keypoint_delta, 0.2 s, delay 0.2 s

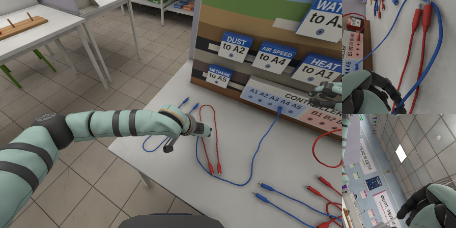R 307 243 228, -68 51 54, -62 -79 -4, 7, tips 14 25 91, 15 53 92, 5 36 62. L 102 477 272, 7 87 49, -99 0 14, 0, tips 15 -33 89, 17 -46 91, 6 -37 57. Base. Head 0 41. Camera 504, 0 80 59, 100 0 0

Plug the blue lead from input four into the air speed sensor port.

R500500499498496500504503501t500500500i500500500m500500500 L507417438500499501500499501t501495498i499506497m500500497 B500500500 E501500
